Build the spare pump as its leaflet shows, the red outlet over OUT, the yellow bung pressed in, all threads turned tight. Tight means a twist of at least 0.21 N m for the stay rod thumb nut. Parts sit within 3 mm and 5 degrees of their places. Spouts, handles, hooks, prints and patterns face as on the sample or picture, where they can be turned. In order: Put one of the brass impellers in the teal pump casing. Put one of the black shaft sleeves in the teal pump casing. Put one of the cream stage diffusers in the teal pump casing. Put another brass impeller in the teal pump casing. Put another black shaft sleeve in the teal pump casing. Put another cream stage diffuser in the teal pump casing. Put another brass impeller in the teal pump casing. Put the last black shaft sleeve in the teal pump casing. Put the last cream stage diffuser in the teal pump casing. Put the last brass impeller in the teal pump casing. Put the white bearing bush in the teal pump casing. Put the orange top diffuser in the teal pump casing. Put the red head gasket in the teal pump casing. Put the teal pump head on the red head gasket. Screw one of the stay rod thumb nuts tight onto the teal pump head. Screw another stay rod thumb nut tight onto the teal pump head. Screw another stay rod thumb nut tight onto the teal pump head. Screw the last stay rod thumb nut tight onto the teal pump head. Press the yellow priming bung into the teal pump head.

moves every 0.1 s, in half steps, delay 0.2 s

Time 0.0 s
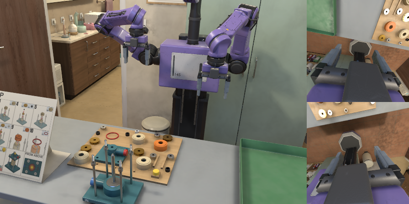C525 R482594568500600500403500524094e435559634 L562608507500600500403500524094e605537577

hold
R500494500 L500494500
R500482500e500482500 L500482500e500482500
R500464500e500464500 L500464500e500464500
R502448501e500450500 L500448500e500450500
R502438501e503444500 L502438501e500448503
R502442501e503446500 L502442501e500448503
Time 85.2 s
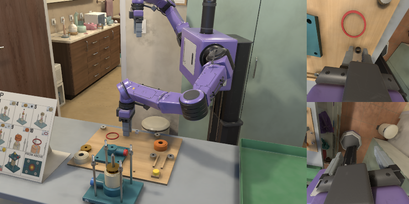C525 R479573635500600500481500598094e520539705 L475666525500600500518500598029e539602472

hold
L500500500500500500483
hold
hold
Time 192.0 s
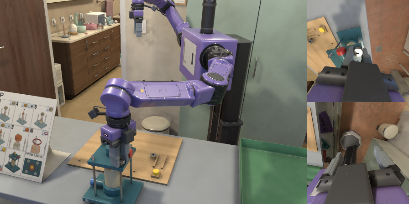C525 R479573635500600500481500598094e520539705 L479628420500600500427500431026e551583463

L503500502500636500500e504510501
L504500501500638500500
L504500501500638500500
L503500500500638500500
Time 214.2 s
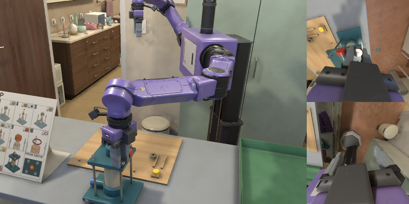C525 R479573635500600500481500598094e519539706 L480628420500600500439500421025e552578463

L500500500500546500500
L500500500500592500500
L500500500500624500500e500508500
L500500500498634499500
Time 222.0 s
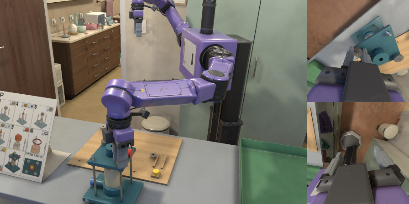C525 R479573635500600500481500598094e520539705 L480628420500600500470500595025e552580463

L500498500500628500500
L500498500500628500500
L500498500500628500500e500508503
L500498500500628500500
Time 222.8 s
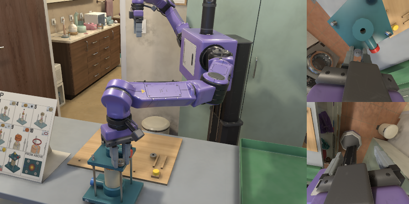C525 R479573635500600500481500598094e519539705 L480628420500600500595500530025e551582463

L500498500500606500500
L500498500500586500500
L500498500500566500500
L500498500500554500500
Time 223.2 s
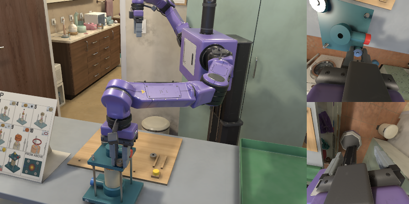C525 R479573635500600500481500598094e519539705 L480629420500600500593500464025e551583463

L500498500500540500500
L500498500500530500500
L500498500500518500500
hold
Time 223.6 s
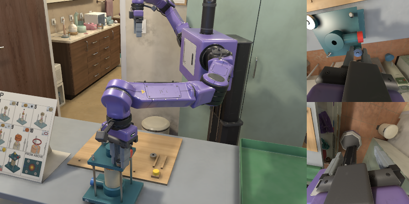C525 R479573635500600500481500598094e519539705 L480629420500600500581500441025e551583463

hold
hold
L500498500499504502510
L500498500499504502508
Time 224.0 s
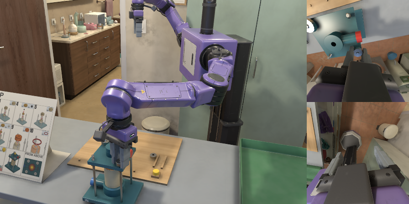C525 R479573635500600500481500598094e519539705 L480629420500600500579500438025e551583463

L500500500500502500500
hold
L500484500e495504504
L502454501
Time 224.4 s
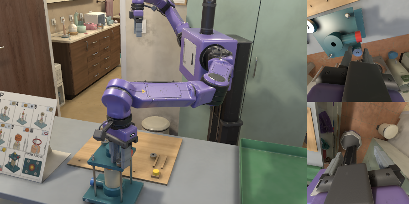C525 R479573635500600500481500598094e519539705 L480628420500600500578500437033e551583463

L506432516500490500500
L516426543500472500500
L529444573500452500500
L539472597500436500500
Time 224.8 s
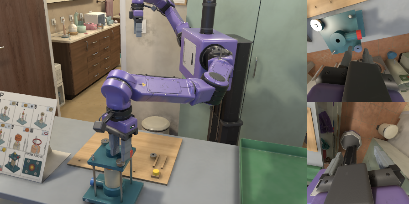C525 R479573635500600501481499598094e519539706 L481619422500600500582500442033e552581463

L544498613500428500500
L546510622503422500500
L546516622503420500500
L545524619503418500500
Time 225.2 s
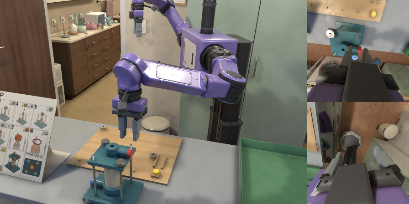C525 R479573635500600500481500598094e519539706 L488616440499600499598501480033e568579460

L543542612503418500500
L538564601504418498500
L533582591504420498500
L531594584503420500500
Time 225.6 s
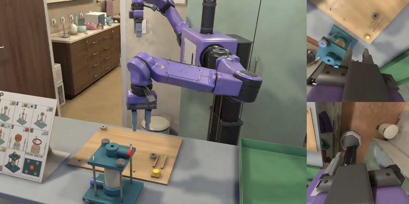C525 R479573635500600500481500598094e519539705 L495622460499600499596501529033e578579460

L529598583503420500500
L530598581502422501500
L528596574502422501500
L523598561502424501500
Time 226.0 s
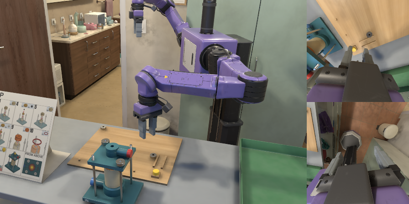C525 R479573635500600500481500598094e519539706 L500639475500600499571500571033e582580461

L516596543502430501500
L508588523502440501500
L504566508502458501500
L502536501500478500500
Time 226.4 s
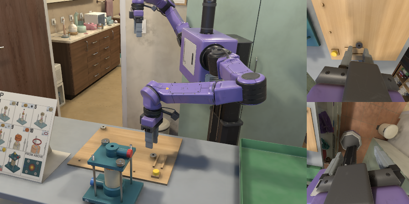C525 R479573635500600500481500598094e519539706 L503656484500600500534500594033e581581460

L500512500500492500500
hold
L500500500
hold
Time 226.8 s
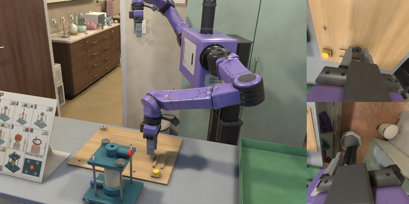C525 R479573635500600500481500598094e519539706 L503661484500600500524500597033e580582460

L500508500500500500505
L500522500
L500534500
L500538500
L500530500
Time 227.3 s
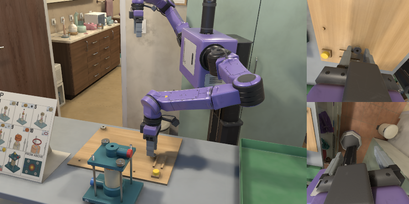C525 R479573635500600500481500598094e519539706 L503663484500600500524500597038e579583460

L500516500
hold
hold
hold
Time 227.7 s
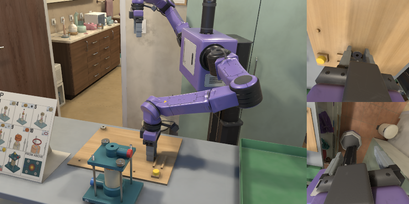C525 R479573635500600500481500598094e519539706 L503668484500600500524500597038e578583460

L500500500500500500481
hold
hold
hold
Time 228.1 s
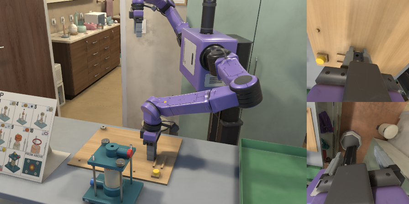C525 R479573635500600500481500598094e519539706 L503668484500600500524500597027e578583460

L500484500
L500454500500500500490
L498424496500496500500
L497404490500488500500
L492402480500470500500
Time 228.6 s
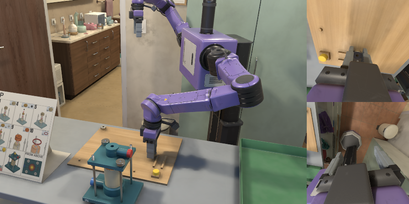C525 R479573635500600500481500598094e519539706 L503661484500600500524500597027e580582460

L489414470500446500500
L485426459501426498500
L482434453501416498500
L482436450500412500500
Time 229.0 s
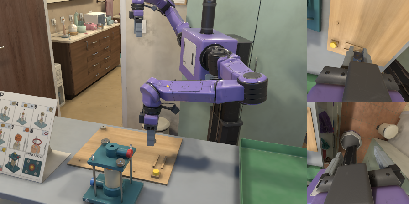C525 R479573635500600500481500598094e519539706 L502645479500600500496500600027e583580461

L482438450500412500500
L481436452500412500500
L481436452500412500500
L479436450500412500500
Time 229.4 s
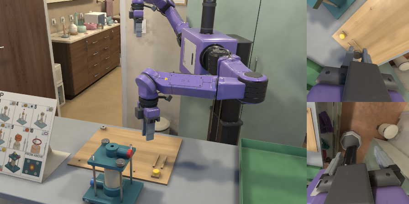C525 R479573635500600500481500598094e519539706 L498634470500600500445500583027e582580460

L480438449500412500500
L480440449500412500500
L481444447499412502500
L479454443499412502500
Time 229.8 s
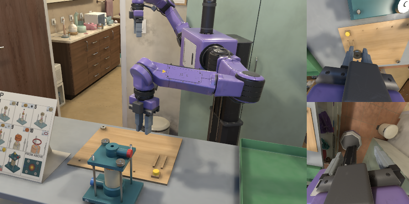C525 R479573635500600500481500598094e519539706 L495623461500600500410500543027e578579460

L477466439500412500500
L475480435500412500500
L473494434500412500500
L477508439497416500500e468504499
